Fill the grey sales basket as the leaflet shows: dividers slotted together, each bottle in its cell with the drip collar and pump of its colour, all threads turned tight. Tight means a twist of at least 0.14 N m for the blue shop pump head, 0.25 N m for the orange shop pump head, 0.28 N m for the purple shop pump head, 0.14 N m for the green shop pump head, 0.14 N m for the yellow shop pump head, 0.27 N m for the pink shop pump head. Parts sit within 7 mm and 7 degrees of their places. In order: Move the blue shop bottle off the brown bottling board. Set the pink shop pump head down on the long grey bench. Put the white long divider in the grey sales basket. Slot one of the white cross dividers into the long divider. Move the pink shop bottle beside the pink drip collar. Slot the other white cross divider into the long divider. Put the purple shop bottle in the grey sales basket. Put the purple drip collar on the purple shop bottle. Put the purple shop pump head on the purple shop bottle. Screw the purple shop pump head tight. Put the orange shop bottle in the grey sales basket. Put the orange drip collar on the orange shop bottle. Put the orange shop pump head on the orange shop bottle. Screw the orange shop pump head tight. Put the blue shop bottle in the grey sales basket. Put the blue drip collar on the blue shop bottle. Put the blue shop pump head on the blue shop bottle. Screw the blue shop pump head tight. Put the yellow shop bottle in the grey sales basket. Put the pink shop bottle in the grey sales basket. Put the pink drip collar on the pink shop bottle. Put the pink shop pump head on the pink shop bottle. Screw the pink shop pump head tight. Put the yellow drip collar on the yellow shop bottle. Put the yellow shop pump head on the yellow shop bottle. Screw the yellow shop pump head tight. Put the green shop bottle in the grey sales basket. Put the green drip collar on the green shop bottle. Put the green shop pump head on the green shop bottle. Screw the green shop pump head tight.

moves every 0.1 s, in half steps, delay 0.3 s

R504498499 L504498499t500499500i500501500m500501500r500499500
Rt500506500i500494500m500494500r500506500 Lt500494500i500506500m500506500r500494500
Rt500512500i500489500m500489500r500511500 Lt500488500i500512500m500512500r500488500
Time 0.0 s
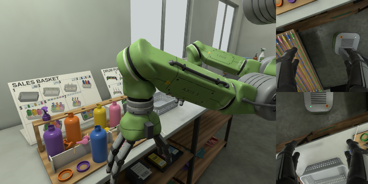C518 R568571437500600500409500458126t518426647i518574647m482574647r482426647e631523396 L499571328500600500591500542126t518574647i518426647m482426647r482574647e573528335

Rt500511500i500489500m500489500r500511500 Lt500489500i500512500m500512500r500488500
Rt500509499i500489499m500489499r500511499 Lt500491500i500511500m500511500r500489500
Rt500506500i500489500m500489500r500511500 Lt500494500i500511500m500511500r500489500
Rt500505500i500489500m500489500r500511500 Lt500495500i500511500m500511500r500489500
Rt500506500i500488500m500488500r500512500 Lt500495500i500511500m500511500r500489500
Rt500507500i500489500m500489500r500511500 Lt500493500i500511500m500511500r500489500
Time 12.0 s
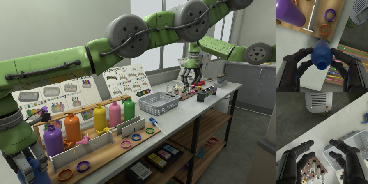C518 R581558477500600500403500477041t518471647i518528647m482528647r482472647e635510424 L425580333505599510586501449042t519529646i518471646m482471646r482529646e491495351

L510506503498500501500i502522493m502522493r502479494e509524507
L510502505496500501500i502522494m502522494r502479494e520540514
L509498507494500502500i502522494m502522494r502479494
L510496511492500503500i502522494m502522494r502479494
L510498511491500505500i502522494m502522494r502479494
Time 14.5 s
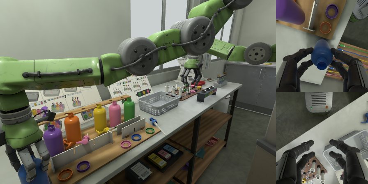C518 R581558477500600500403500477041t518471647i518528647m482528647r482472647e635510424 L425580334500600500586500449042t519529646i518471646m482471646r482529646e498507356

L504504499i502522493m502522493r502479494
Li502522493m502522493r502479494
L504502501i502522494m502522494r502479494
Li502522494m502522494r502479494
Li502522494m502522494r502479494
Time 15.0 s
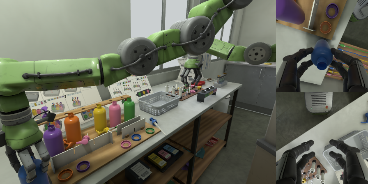C518 R580558477500600500403500477041t518471647i518528647m482528647r482472647e635510424 L424580334500600500586500449042t519529646i518471646m482471646r482529646e498507356

Li502522494m502522494r502479494
Li502522494m502522494r502479494
Lt499493498i501511497m501511497r501489497
Lt500501500i500501500m500501500r500499500
Li500499500m500499500r500501500
Lt500501500i500498500m500498500r500501500
Lt500501500i500498500m500498500r500501500
Lt500502500i500498500m500498500r500502500
Lt500508500i500492500m500493500r500508500
Li500493500m500493500r500509500
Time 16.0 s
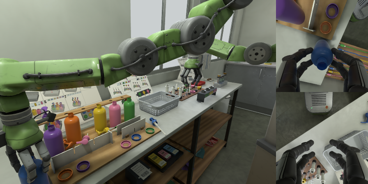C518 R580558477500600500403500477041t518471647i518528647m482528647r482472647e635510424 L425581334500600500586500449047t519531646i518468646m482468646r482532646e498507356

Lr500506500
Lr500502500
L504484499
L504462499
L505444502502498499500
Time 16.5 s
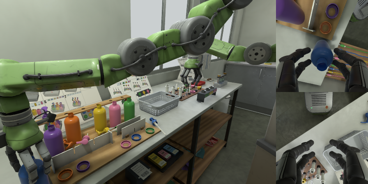C518 R580558477500600500403500477041t518471647i518528647m482528647r482472647e635510424 L425581334500600500586500449061t519539646i518462646m482462646r482539646e498507356

L507432512501494497500
L516446539505484496500
L528474573510470492500
L536496593511462490500
L536502600513460489500
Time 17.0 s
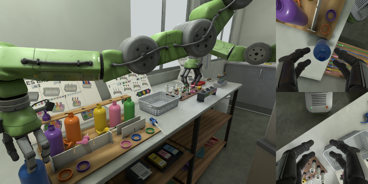C518 R580558477500600500403500477041t518471647i518528647m482528647r482472647e635510424 L425568336500600501588500452062t519539646i518461646m482461646r482539646e500506358

L536504600513458489500
L536502600513458489500
L537508597515458488500
L536520593515456488500
L533538584512458487500
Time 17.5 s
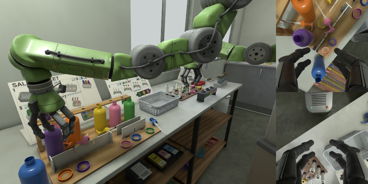C518 R580558478500600500403500477041t518471647i518528647m482528647r482472647e635510424 L434568362506599512599496486062t519539646i518461646m482461646r482539646e507514368

L528556571512462487500
L520558550510470488500
L511546526506482494500
L505528509504492499500
hold
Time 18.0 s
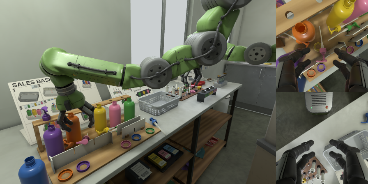C518 R581558477500600500403500477041t518471647i518528647m482528647r482472647e635510424 L442576384509596525597486520062t519539646i518461646m482461646r482539646e513522373

L504500499
hold
hold
L504500499t500495500i500505500m500505500r500495500
L504502499497502499500t500489500i500511500m500511500r500489500
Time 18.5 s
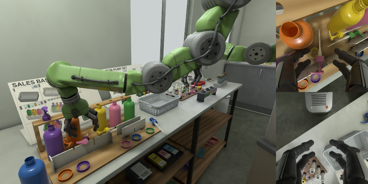C518 R580558477500600500403500477041t518471647i518528647m482528647r482472647e635510424 L443583388510595529594482528062t519539646i518461646m482461646r482539646e514525374

Lt500488500i500512500m500512500r500488500
L502500499t500496500i500506500m500506500r500494500
L502502499498502501500t500499500i500501500m500500501r500499500
L502506499496502499500t500499500i500501500m500501500r500499500
L502516499t500492499i500510498m500510498r500490498
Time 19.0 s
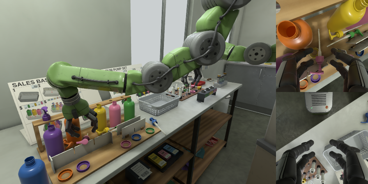C518 R580558477500600500403500477041t518471647i518528647m482528647r482472647e635510424 L443584388511595528594481527041t519529646i518471646m482471646r482529646e514525374

L504526499498500501500t500499500i500502500m500502500r500498500
L504528499t500496499i500505499m500506499r500495499
L501522497t500502501i500497501m500497501r500503501
hold
L503500497
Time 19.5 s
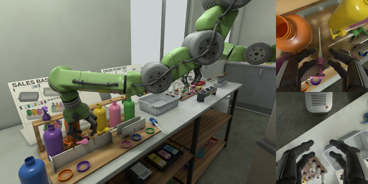C518 R580558477500600500403500477041t518471647i518528647m482528647r482472647e635510424 L443589388512596525595482527034t519526646i518476646m482475646r482525646e513526375

L504498499
hold
hold
hold
Lt500494500i500504500m500505500r500496500
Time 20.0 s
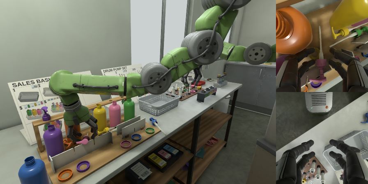C518 R580558477500600500403500477041t518471647i518528647m482528647r482472647e635510424 L443591388511596525595482527037t519527647i518474646m482473646r482527646e514526375

hold
Lt500494500i500504500r500496500
Lt500497500i500504500m500505500r500496500
Li500501500m500501500r500499500
Lt500494498i500508498m500508498r500492498
R512498504 L504486499t500488496i500515495m500516495r500484495
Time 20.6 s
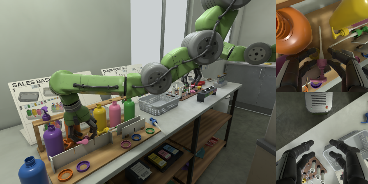C518 R580558477500600500403500477041t518471647i518528647m482528647r482472647e635510424 L443591388511596525595482527027t519520647i518477646m482478646r482523646e514526375

R529498515 L503462497t500487495i500518493m500519493r500481493
R550500527 L502442499t500505502i500497502m500501501r500499501
R571500536 L502428499r500499501
R583500542 L504416499499514503500r500498501
R585498546 L504404499496538512500
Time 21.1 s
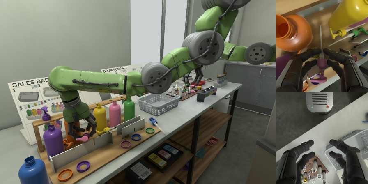C518 R586558481500600500403500477041t518471647i518528647m482528647r482472647e637510425 L443584388511596525595482527001t519509643i518493642m482481646r482520646e514525375

R585498548 L503396503494556519500m500502499
R585500548 L503394508494562519500i500499500m500503499r500496499
R587500547 L504404522494564519500
R587498547 L504422539494566519500m500503498
R583498547 L505446562491566516500m500504498r500496498
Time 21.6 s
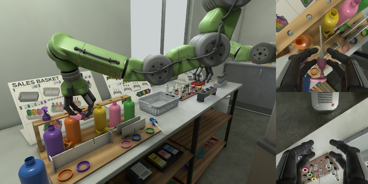C518 R609558494500600500403500477041t518471647i518528647m482528647r482472647e645510427 L443558388506598518600495492022t519519647i518482647m482479647r482521648e515516377

R577500542 L507466583488564515500r500495498
R564500536 L509484597488564515500
R547498525 L518494602488564515500m500505499
R528498513 L530496600488564515500
R511498502 L545496590488564513500
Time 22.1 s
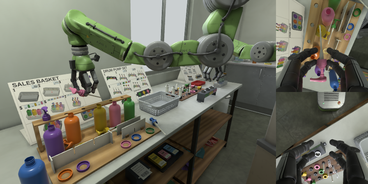C518 R628558505500600499403499477041t518471647i518528647m482528647r482472647e650509432 L444545404499600509580507440022t519519647i518481646m482479647r482520647e516509384

L563498579486564509500r500495498
R503498497 L578498569484564508500m500506498
L589498563484564508500
L594498560484562508500m500507498r500494498
L597500556481562507500r500494499
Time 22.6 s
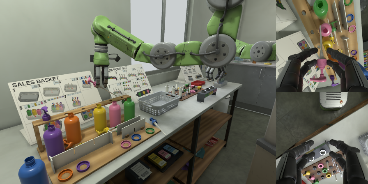C518 R633558508500600500403500477041t518471647i518528647m482528647r482472647e651508434 L458545431489599498523501403022t519519647i518481646m482479647r482520646e528510397

L597500556480560503500
L597500556477560500500
L594500555477560500500m500507498e536492517
L596504553477558500500r500493498e532502518
L599510549477558500500e533502516
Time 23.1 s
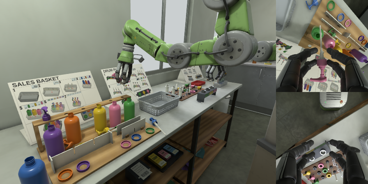C518 R633558508500600500403500477041t518471647i518528647m482528647r482472647e651508434 L481545446480597490470485406022t519519647i518481646m482480647r482520647e542510398

L595522540476556498500m500508498
L589534527475556494500r500492498
L584544514471556491500e525510506
L579554506469556490500e523514504
L576564498468556488500e522514503
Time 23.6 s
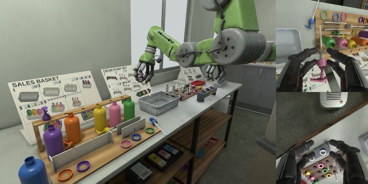C518 R633558508500600500403500477041t518471647i518528647m482528647r482472647e651508434 L509550460471594480423465447022t519519647i518481646m482480647r482520647e554509402

L578572493468554488500r500491497e523516500
Re499502503 L579576490468554488500m500509498e523512500
L579576490468554488500e523514504
L579576488470554488500e524518508
L579578488471554489500
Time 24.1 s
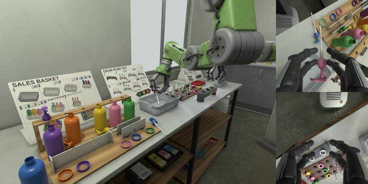C518 R633558508500600500403500477041t518471647i518528647m482528647r482472647e651508434 L531568459466588468406465505022t519519647i518481646m482480647r482520647e561513402

L577574489471554489500
L573570490471552489500r500491497
L557560492478540491500m500510497
L532544495489522493500
L511524496
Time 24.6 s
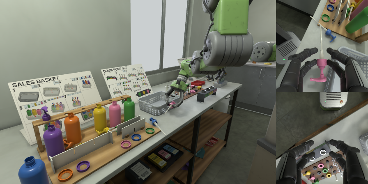C518 R633558508500600500403500477041t518471647i518528647m482528647r482472647e651509434 L552589456455581462421484560022t519519647i518481646m482480647r482520647e568519406

L503508497501502497500r500490497
hold
Lm500511496
hold
L500500500
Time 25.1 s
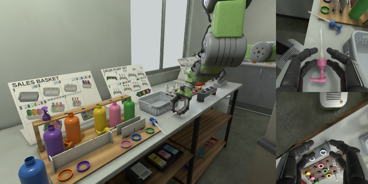C518 R633558508500600500403500477041t518471647i518528647m482528647r482472647e651509434 L556595456453580463428490568022t519519647i518481646m482480647r482520647e570521407

hold
R499500498
hold
hold
R499498496 L497508497498496494500m500511496r500489496
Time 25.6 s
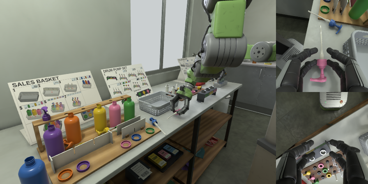C518 R634558508500600500403500477041t518471647i518528647m482528647r482472647e651509434 L556595456453580463428490568022t519519647i518481646m482480647r482520647e570521407

L497518497498494490500
L497520499500496494500
L499518498
L499510498
hold
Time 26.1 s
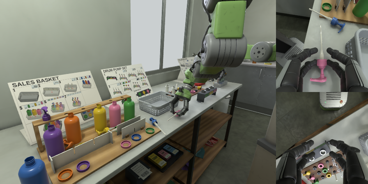C518 R633558508500600500403500477041t518471647i518528647m482528647r482472647e651509434 L556599456458582461425494566022t519519647i518481646m482480647r482520647e569523408

Lm500512496r500488496
hold
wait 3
L497500499
hold
hold
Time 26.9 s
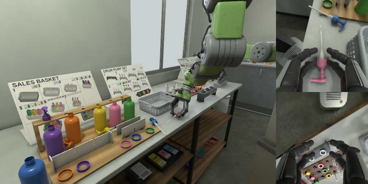C518 R633558508500600500403500477041t518471647i518528647m482528647r482472647e651509434 L556600456458582461425493566022t519519647i518481646m482480647r482520647e569523408

Lr500487497
Lm500513496
Lt499505499i500494500m500507496r500493497
Lt499508499i500492500m500503497r500497497
Lt500507500m500502497r500498497
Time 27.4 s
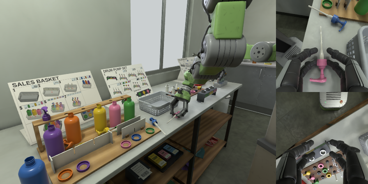C518 R633558508500600500403500477041t518471647i518528647m482528647r482472647e651509434 L555600456458582461425493566022t519519647i518481646m482480647r482520647e569523408

Lm500501498r500499498
Lm500500499r500500499
Lm500499500r500501499
L499484498m500498501r500502500
L499462498m500497501r500503500
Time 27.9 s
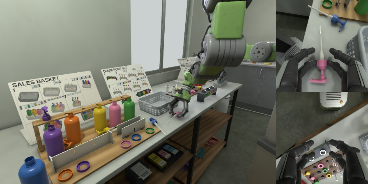C518 R633558508500600500403500477041t518471647i518528647m482528647r482472647e651509434 L555600456458582461425493566038t519527647i518474647m482479644r482521645e569523408

L498438507m500496501r500504501
L496416523501500497500m500496501r500504502
L493404539502500495500m500497501
L491402546504500494500m500498501r500502501
L481404547504502494500
